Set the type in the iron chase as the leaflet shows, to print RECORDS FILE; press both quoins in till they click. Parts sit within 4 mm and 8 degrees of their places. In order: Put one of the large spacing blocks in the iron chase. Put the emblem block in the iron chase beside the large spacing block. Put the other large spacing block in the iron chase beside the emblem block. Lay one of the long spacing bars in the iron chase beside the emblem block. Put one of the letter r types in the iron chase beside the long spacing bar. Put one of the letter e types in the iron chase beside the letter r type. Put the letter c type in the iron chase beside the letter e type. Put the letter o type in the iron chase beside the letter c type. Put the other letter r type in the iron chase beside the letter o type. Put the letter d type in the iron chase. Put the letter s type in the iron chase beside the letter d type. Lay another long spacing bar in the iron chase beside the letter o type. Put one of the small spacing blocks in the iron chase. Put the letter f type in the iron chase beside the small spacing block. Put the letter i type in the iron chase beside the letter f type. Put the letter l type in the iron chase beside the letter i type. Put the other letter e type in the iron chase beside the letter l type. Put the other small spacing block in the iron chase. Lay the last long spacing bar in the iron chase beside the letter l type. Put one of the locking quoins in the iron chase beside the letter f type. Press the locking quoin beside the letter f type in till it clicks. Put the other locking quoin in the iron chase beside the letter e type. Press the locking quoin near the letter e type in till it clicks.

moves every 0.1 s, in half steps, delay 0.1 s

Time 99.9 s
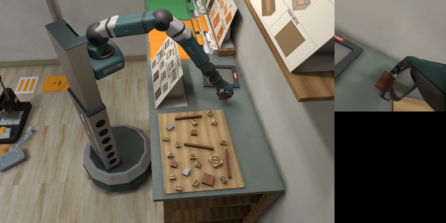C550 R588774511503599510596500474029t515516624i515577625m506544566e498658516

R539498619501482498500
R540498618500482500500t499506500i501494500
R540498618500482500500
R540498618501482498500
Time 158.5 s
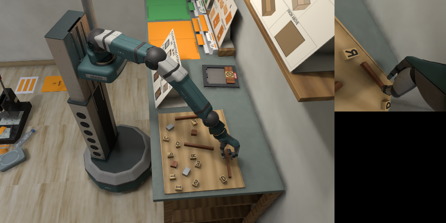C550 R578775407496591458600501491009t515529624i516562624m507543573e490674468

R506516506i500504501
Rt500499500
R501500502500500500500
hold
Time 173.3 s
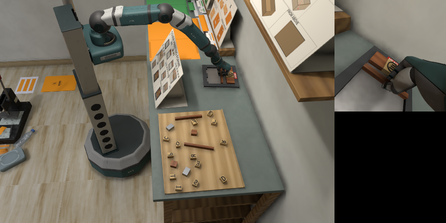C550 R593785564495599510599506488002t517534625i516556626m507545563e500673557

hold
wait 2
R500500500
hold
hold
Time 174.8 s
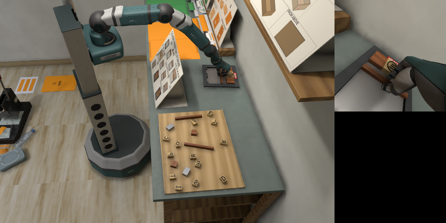C550 R593785563495599510599506488006t517530625i516558625m507545563e500673557

Ri499509500m500499504
Ri498510501
Rm500499504
Ri498511502
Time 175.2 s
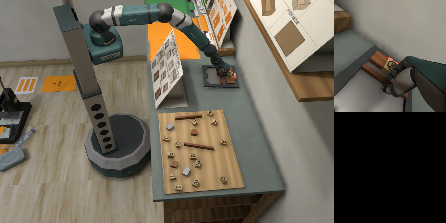C550 R592785564495599510599506488006t516530624i516559624m507544569e500673557

Ri498512502
R504490498498496500500i498513502m499500502
R506478501494492495500m499501502
R506468501493490493500i498512502
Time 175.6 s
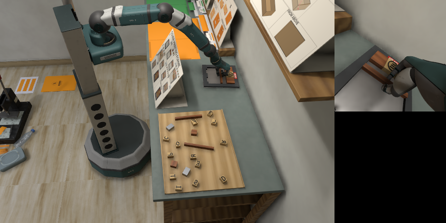C550 R592784564495599509599506489007t516530624i516561624m507543573e500672557

R504468500493490493500
R502476502495492493500
R500488502i500496500
Ri501493499
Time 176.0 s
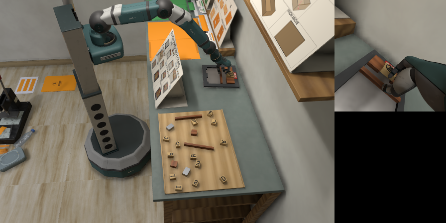C550 R593778563500600504600500496013t516530624i514572626m506544574e499666557

Ri501492499
hold
hold
Rt499495500i501498500
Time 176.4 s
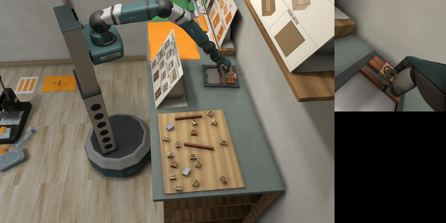C550 R593778564501600504600500496009t516530624i515564625m506544574e499666557

Ri502495499
Rt499495500
Rt499495500i502495499
Rt499496500i501495498
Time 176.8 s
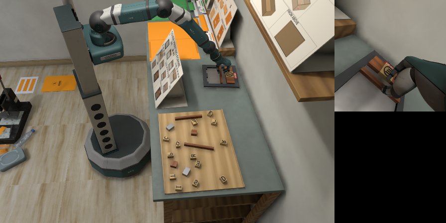C550 R593778564500600504600500496011t515525624i517560625m506544574e499666557

hold
Ri501495498
Ri501495498
hold
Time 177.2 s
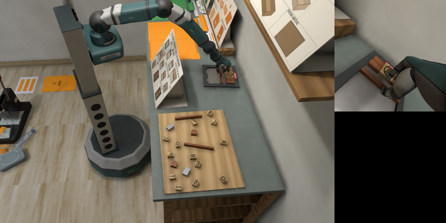C550 R593778564500600504600500496013t514522624i518555623m506544574e499666557

Ri501496498
Ri501496498
Ri501496498
Ri501496498m500499499
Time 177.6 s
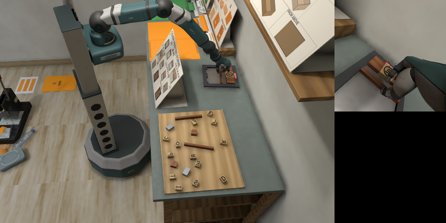C550 R593778564501600504600500496010t514522624i520549620m506544574e499666557

Ri500496498m499500497
Ri500496497
Rt500499500i500496497m500500497
Ri500496497m500500497
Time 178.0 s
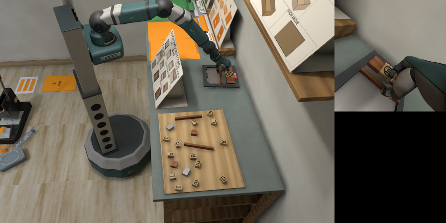C550 R593778564501600504600500496007t514522624i520544617m505544572e499666557

Ri500496497
Ri500496497m500499498
Ri499496497m500499498
Ri499496497
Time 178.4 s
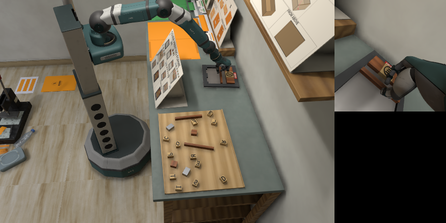C550 R593778564501600504600500496005t514521624i520539613m505543569e499666557

Ri500496497m500499498
hold
Ri500499498
Ri500499499m500499498
R500500500500500496500i500499499
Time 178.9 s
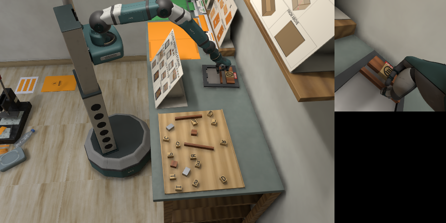C550 R593778564501600504600500496002t514521624i520534610m505542566e499666557

R504504504501500476500t500501500i500499498
R503512508501500456500i500500499m500499499
R501524508502500466500i500500499m500499499
R504532502t500499500i500499498
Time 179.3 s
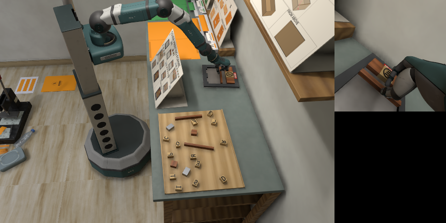C550 R594779564517598505598483496001t514521624i520533608m505541565e499666558

R512522499t500499500
R518508498t500500501
R522500499t500501500i500499498
R522500499
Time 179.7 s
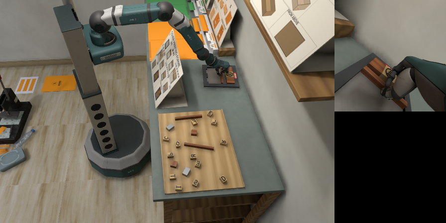C550 R597783565522597505597478496001t514520624i520532606m505540564e500671558

R522500499t501500500
R520498498t502499500i500499499
R512498499i500499499
Rt501498500
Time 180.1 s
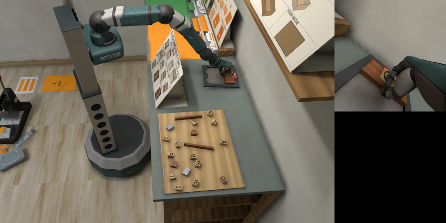C550 R601783564522597505597478496001t515520625i520532604m505540564e501675558

Rt501498500
hold
Rt501499500i499500499
hold
R498500500
R494498499i500500499
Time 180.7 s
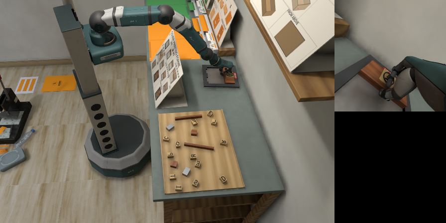C550 R602783565522597505597478496004t516517625i519531603m505540564e501675558

R490480499
R492452501i500500499
R494448501i500500499
R498472500i500500499
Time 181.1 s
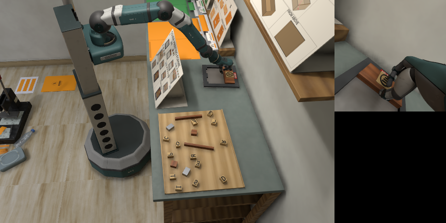C550 R601776565523597505597477496004t516516625i519531601m505540564e500670558

R500494500498500500500i500500499
Ri500500499
R500500500500500500500i500500499
R487496488499500508500t499498500i496544525m501503510
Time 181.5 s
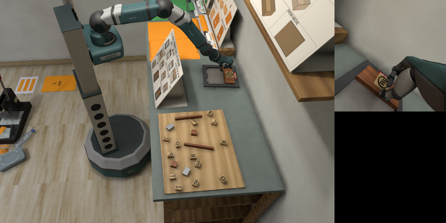C550 R600774565523597505597477496004t516516625i519531600m505540564e499666558

R464488466496502520500
R448480448493502527500
R440478443492500531500t499501500
R453484456495500526500t500497500i499500500
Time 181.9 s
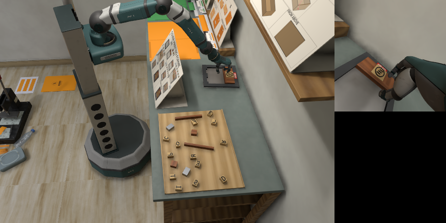C550 R592772557509600501600491496028t515515625i515573625m506543574e498660555

R478492477t500501499i500494499m500500498
Rt500502499i500499500m500500501
R500500498t500508499i501497500m500501500
Rt500504501i500504501m500501502
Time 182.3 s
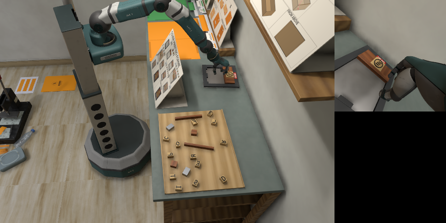C550 R587770552500600500600500496026t515516624i515571625m506543573e496655552

Rt500502501
hold
R497500473500504500500
R492500427500512500500
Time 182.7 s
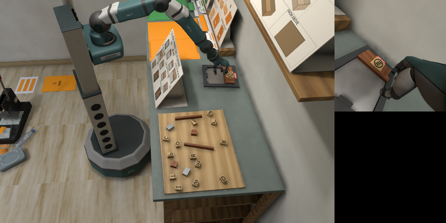C550 R587770552500600500600500496025t515519625i515574626m506544575e496655552

R488500392500518500500
R486500380500520500500
R486500380500520500500
R486498380500520500500
